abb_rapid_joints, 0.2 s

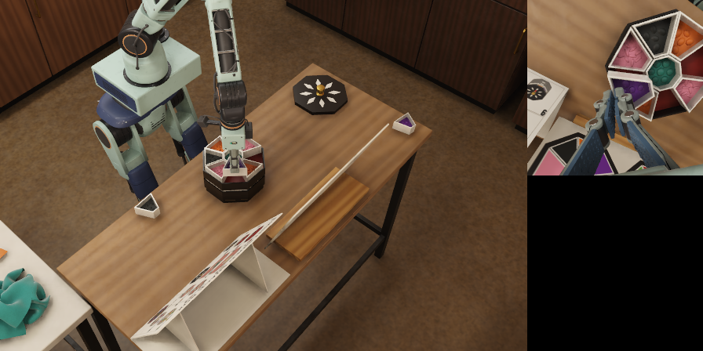R joints -31 34 -51 112 34 50 98, 467 -70 172, 0 0 -100, -71 71 0, 2. Torso joints 412. Base. Camera 1229 -830 1479, -41 47 -78, 75 66 1
MoveAbsJ [-31.1,33.5,-50.5,112.4,33.6,50.2,97.6], vmax, fine, tool0;
g_MoveTo 2.1;
Set_torso [411.7];
Set_base [0.0,0.0,0.0];

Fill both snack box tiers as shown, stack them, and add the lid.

MoveAbsJ [-30.9,33.5,-50.5,112.4,33.6,50.3,97.3], vmax, fine, tool0;
g_MoveTo 0.0;
Set_base [0.0,0.1,0.0];
